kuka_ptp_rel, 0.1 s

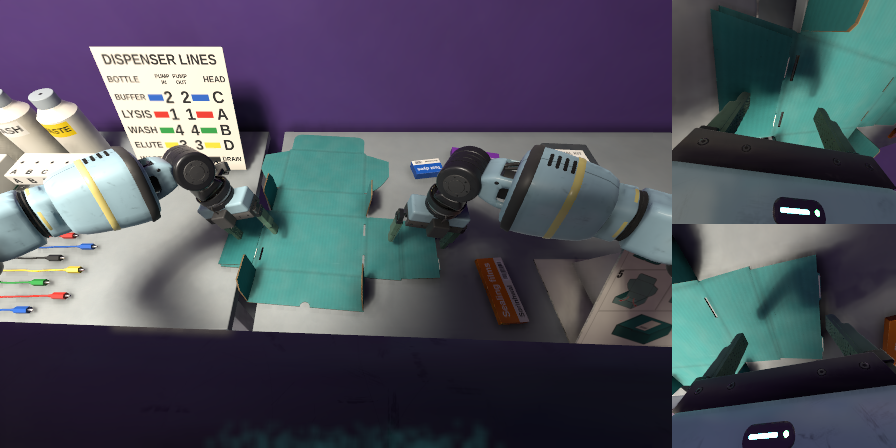R joints 87 38 -89 95 76 -73 60, 485 -169 46, 0 12 -99, -5 -99 -12, 110. L joints 82 45 -84 88 89 -64 36, 499 203 36, -2 -36 -93, -4 -93 36, 90. Torso joints 465. Base. Head 2 56. Camera 147 2 591, 56 2 -83, 4 -100 0

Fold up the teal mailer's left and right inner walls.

R: PTP_REL {A1 -0.60, A2 -0.60, A3 -0.41, A4 -0.87, A5 -0.71, A6 0.20, A7 0.15}
L: PTP_REL {A1 0.01, A2 -0.01, A3 -0.01, A4 0.05, A5 -0.04, A6 0.00, A7 0.07}
